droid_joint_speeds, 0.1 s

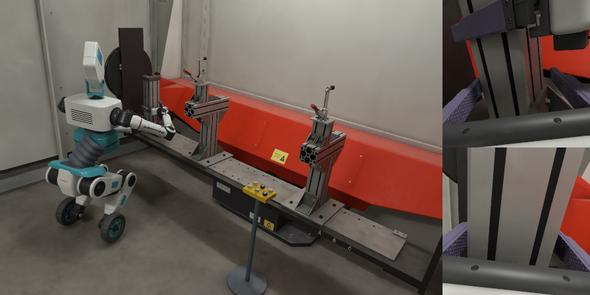R joints 56 36 -57 84 -47 23 -70, 647 -17 220, 50 87 -1, 87 -50 0, 128. L joints 45 -4 -78 81 -47 -86 -95, 602 -55 127, 99 14 1, 14 -99 0, 128. Torso joints 39. Base. Camera -1535 -1504 1043, 85 33 -41, 39 -92 7

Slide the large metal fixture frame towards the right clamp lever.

[-0.01, -0.07, 0.09, -0.11, 0.09, 0.35, -0.13, 0.00, 0.05, 0.61, -0.03, 0.55, 0.20, 0.64, 0.06, 0.00, 0.000, 0.000, 0.000, 0.00]
